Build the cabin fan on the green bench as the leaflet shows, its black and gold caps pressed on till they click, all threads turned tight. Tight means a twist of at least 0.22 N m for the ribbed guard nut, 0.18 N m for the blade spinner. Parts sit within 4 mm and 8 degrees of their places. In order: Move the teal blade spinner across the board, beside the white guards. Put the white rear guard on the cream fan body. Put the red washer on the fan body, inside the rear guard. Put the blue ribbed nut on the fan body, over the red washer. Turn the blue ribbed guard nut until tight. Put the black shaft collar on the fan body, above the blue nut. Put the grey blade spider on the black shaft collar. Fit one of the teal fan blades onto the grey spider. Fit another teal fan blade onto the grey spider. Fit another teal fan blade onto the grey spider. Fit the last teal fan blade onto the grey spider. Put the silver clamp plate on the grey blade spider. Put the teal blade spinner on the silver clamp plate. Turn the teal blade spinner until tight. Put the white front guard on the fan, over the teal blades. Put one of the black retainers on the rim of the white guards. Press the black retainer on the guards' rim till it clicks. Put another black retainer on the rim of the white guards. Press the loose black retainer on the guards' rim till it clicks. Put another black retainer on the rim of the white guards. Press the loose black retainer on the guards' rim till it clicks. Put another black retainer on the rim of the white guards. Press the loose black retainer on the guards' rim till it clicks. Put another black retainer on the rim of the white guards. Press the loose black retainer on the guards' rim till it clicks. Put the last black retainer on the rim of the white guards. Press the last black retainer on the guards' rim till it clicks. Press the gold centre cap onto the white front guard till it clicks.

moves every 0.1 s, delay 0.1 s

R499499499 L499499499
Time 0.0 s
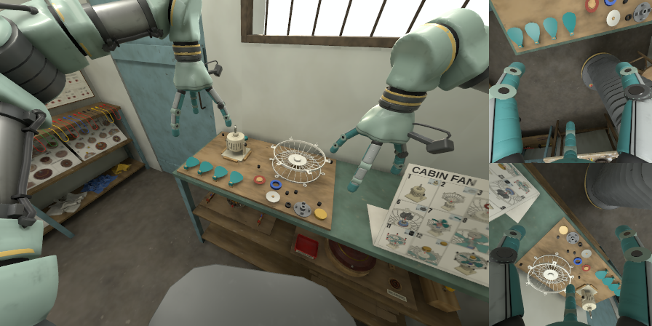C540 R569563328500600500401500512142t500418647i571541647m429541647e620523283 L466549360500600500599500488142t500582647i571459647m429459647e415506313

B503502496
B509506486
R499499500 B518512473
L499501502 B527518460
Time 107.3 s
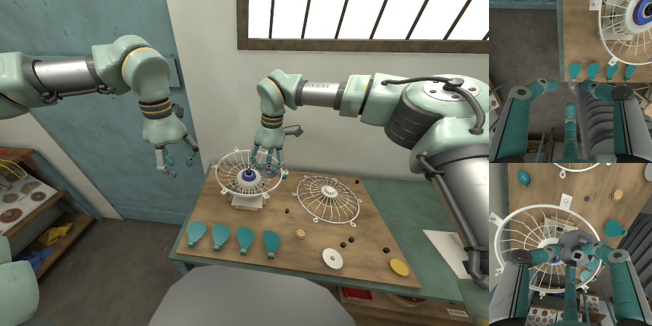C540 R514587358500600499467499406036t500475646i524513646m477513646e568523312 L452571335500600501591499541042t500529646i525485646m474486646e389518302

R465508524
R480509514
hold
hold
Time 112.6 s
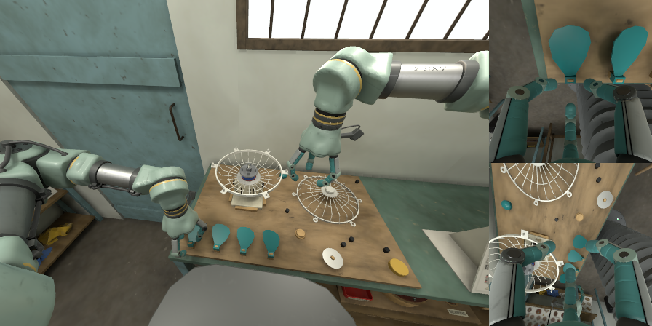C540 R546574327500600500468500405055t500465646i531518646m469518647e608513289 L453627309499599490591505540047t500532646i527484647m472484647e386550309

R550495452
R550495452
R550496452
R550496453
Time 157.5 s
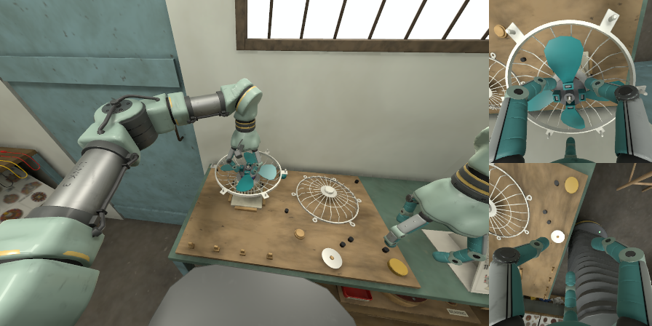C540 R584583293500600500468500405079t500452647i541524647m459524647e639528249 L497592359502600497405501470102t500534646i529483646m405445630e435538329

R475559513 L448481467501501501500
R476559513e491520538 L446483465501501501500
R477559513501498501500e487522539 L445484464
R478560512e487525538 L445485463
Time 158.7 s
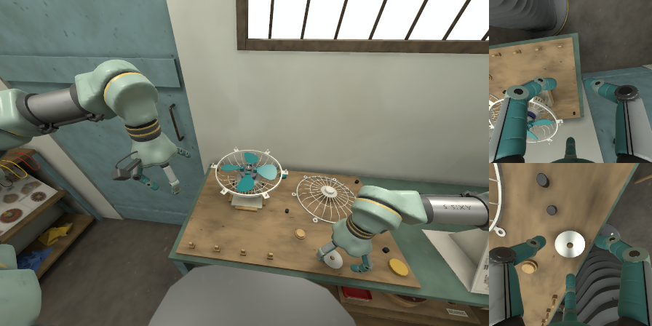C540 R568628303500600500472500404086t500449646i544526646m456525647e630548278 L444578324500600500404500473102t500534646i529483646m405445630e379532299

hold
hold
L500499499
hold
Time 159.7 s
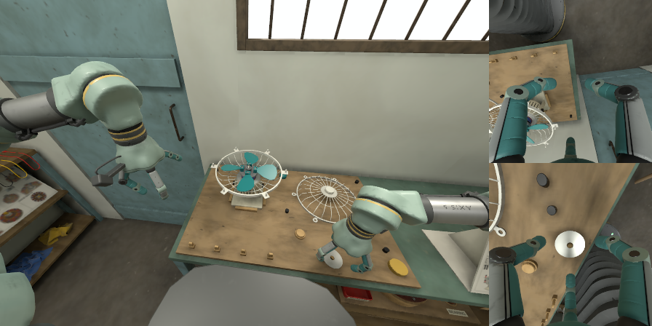C540 R568629303500600500472500404086t500449646i544526646m456525647e630548278 L441578322500600500404500473102t500534646i529483646m405445630e377533296

hold
hold
hold
R500507499t500505500i496498500m503498500
R501515500t500512500i490494500m510494500
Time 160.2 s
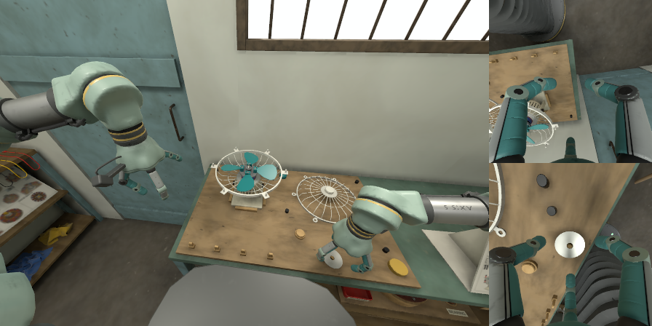C540 R568629303500600500472500404085t500449646i544526646m456525647e630548277 L441578322500600500404500473102t500534646i529483646m405445630e377533296

R501519500t500512500i490494500m510494500
R500517500t500512500i490494500m510494500
R500510499500500501500t500511500i490494500m511494500
Rt500511500i490494500m511494500
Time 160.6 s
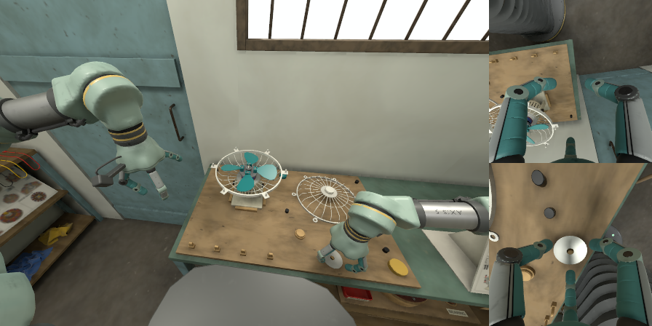C540 R568634303500600500472500404063t500462646i534520647m466520647e630551278 L441578322500600500404500473102t500534646i529483646m405445630e377533296

Rt500511500i490494500m511494500
R500499499500500500500t500501500i498499500m503498499
Rt500505498i492495497m508495497
Rt500507497i490494496m510494496
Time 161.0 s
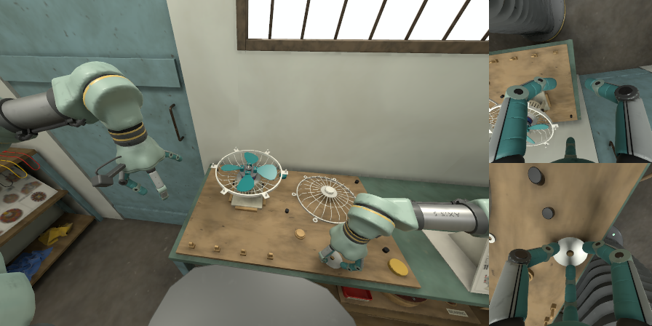C540 R568635303500600500472500404042t500472646i526515647m475514647e630552278 L441578322500600500404500473102t500534646i529483646m405445630e377533296

Rt500508498i489494496m511494496
Rt500509497i488493495m512493495
Rt500510497i487493495m513492495
Rt500511496i486492494m515492494
Ri485492494
R500497499
R500484500
R498467501e500479499
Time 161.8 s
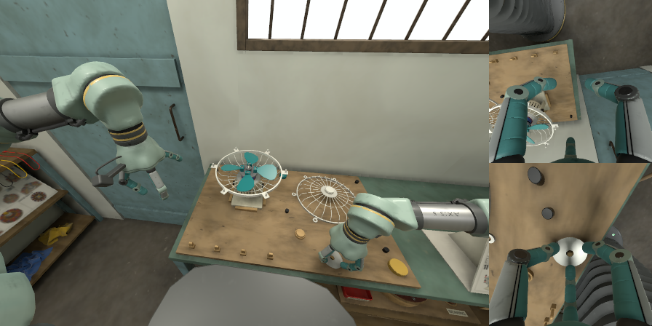C540 R568634303500600500472500404042t500472646i526515647m475514647e630552278 L441578322500600500404500473102t500534646i529483646m405445630e377533296

R494450504500499500500e498468501
R489442509e493464506
R481440516500498500500e486464514
R474444523500498500500e477466523
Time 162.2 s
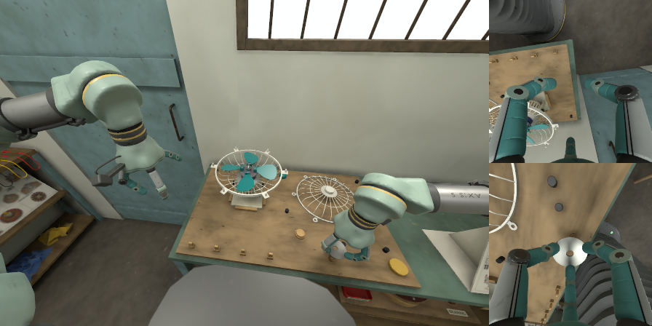C540 R565616306500600500473500404042t500472646i526515647m475514647e628540279 L441578322500600500404500473102t500534646i529483646m405445630e377532296

R468451530500497500500
R463457535
R460463538500497500500
R457467540
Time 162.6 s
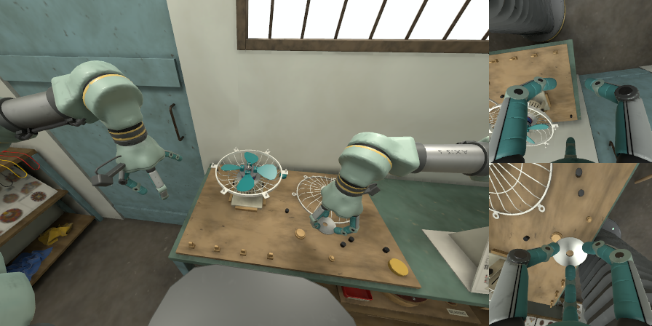C540 R555602315500600500475500403042t500472646i526515647m475514647e621532286 L441578322500600500404500473102t500534646i529483646m405445630e377532296

R456472541500497500500
R454475542
R454478543500497500500
R454480544
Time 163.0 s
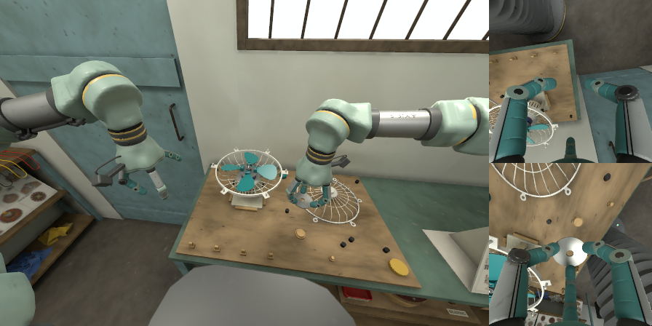C540 R538592332500600499479499402042t500472646i526515647m475514647e600525301 L441578321500600500404500473102t500534646i529483646m405445630e377532296

R454482544500497500500
R454484544
R453486544501497501500
R453488544
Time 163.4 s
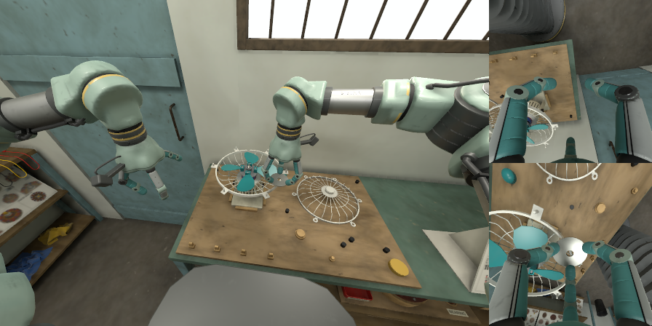C540 R524587345500600499481499402042t500472646i526515647m475514647e586522307 L441578321500600500404500473102t500534646i529483646m405445630e377532296

R454492544501498500500 L501498499
R455497543501498500500
R463506535
R473513526
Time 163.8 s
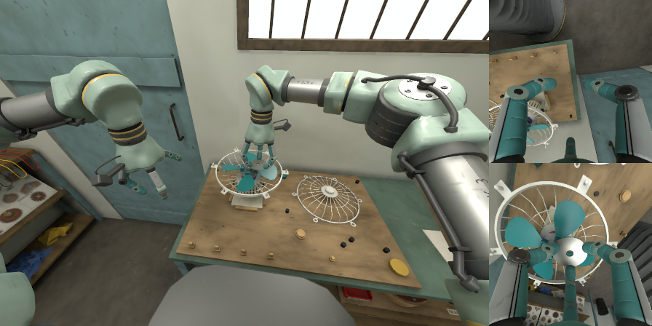C540 R506586362500600499484499401042t500472646i526515647m475514647e558524314 L441578321500600500404500473102t500534646i529483646m405445630e377532296

R486512514
R495507506
hold
hold
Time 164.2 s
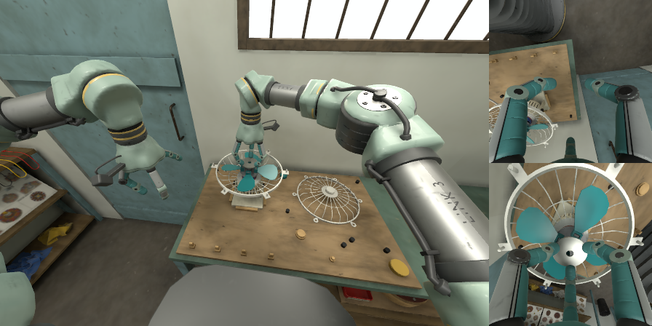C540 R502589366500600499484499401042t500472646i526515647m475514647e552527315 L441578321500600500404500473102t500534646i529483646m405445630e378532296

R501499498501499500500
hold
hold
hold
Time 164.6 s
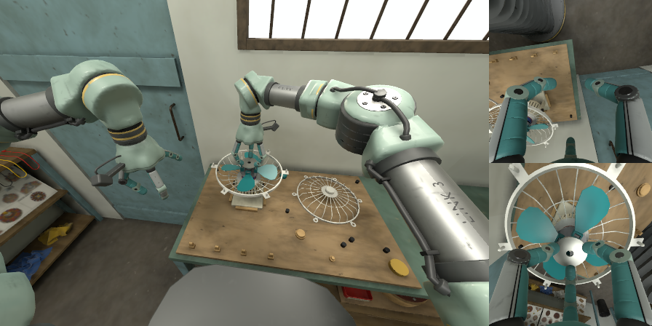C540 R502589366500600500485500401042t500472646i526515647m475514647e552527315 L441578321500600500404500473102t500534646i529483646m405445630e377532296

R501498498
hold
R502498497
hold
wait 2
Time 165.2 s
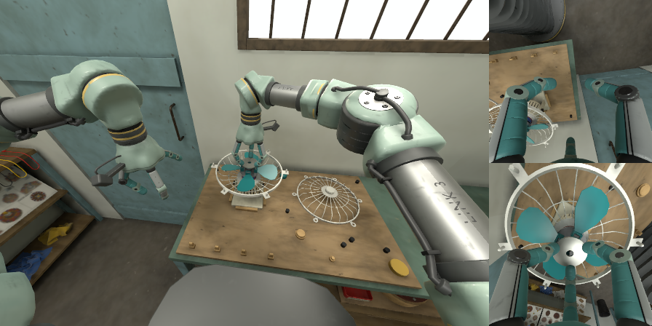C540 R502589365500600500485500401042t500472646i526515647m475514647e552527315 L441578321500600500404500473102t500534646i529483646m405445630e377532296

hold
R501500499
R500502499
R500504498
R500505498
R501505498
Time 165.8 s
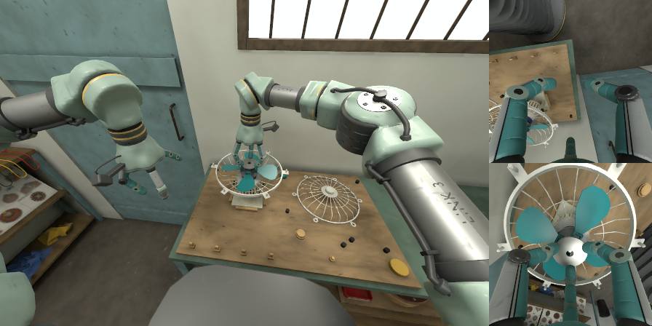C540 R502591365500600500485500401042t500472646i526515647m475514647e552528315 L441578321500600500404500473102t500534646i529483646m405445630e377532296

R501505498
R501505498
R501506498
R501505498
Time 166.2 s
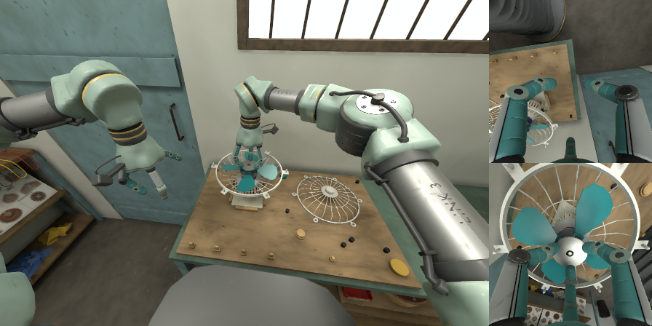C540 R502593365500600500485500401042t500472646i526515647m475514647e552529315 L441578321500600500404500473102t500534646i529483646m405445630e377532296

R502505498
hold
R501501499
hold
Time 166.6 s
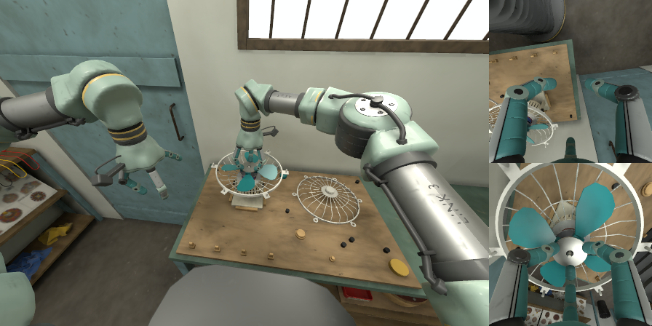C540 R502594365500600500485500401042t500472646i526515647m475514647e553530316 L441578321500600500404500473102t500534646i529483646m405445630e377532296

hold
R501499498
hold
Rt500509497i488493495m513493495
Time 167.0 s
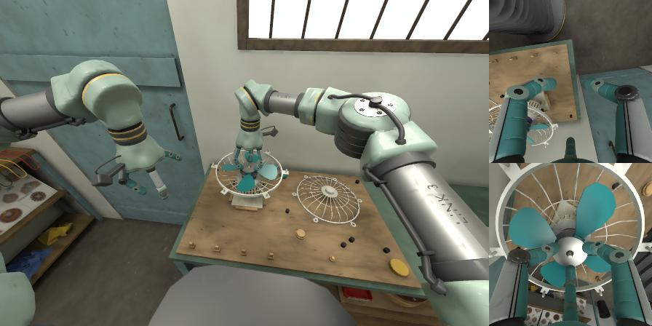C540 R502594365500600500485500401042t500472646i526515647m475514647e552530316 L441578321500600500404500473102t500534646i529483646m405445630e377532296

Rt500499499i497499498m503499498
Rt500488500i508505500m491505500
Rt500484500i512507500m487508500
R501493498t500486501i513508501m486508501
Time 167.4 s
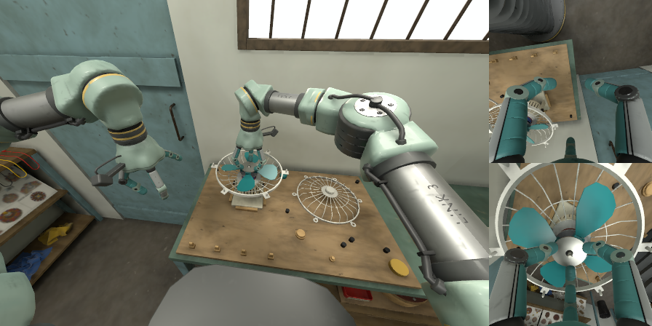C540 R502595365500600500485500401056t500463646i531518646m469517646e552530316 L441578321500600500404500473102t500534646i529483646m405445630e377532296

R501483498i508504500m492505500
R501471498t500498500i503502500m497502500
R501461498
R501460498
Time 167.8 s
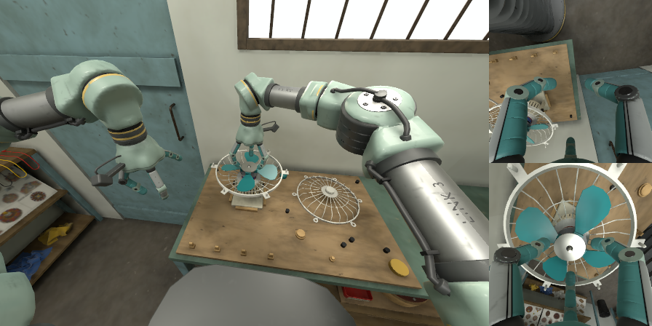C540 R502587365500600500485500401072t500456647i538522647m462522647e552526314 L441578321500600500404500473102t500534646i529483646m405445630e377532296

R501466498
R501477498
R501487498
hold
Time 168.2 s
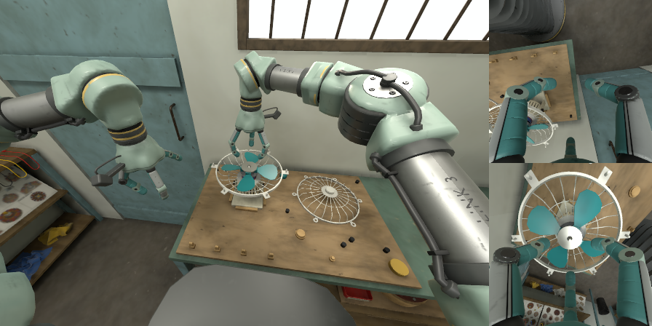C540 R502578366500600500485500401072t500456647i538522647m462522647e550521313 L441578321500600500404500473102t500534646i529483646m405445630e378532296

hold
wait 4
R502500498
hold
hold
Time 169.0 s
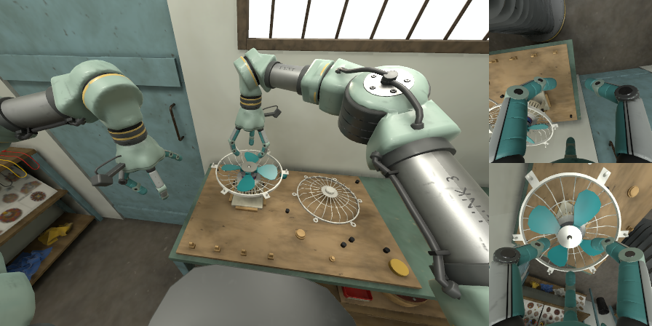C540 R502578365500600500485500401072t500456647i538522647m462522647e550521313 L441578321500600500404500473102t500534646i529483646m405445630e378532296

hold
B500500501
B499497508
B498493520
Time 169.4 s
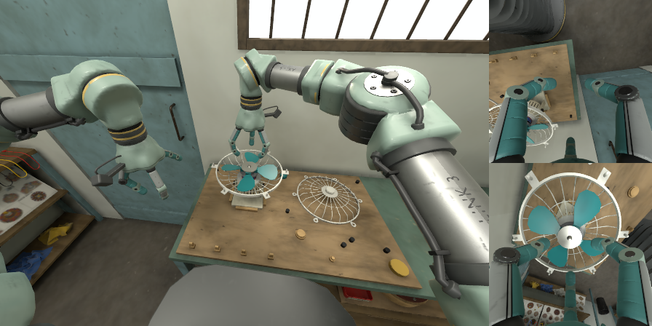C540 R502578365500600500485500401072t500456647i538522647m462522647e550521312 L441578321500600500404500473102t500534646i529483646m405445630e378532296

B497488534
R502498497 B497483547
B496479559
B496476567
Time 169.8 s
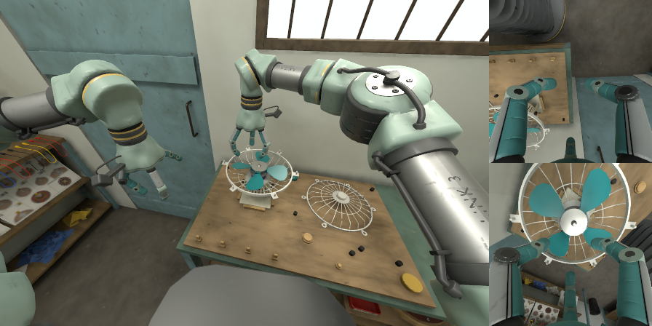C540 R502578365500600500485500401072t500456647i538522647m462522647e551521312 L441578321500600500404500473102t500534646i529483646m405445630e378532296

B495474571
B495474573
B495475572
B496476568
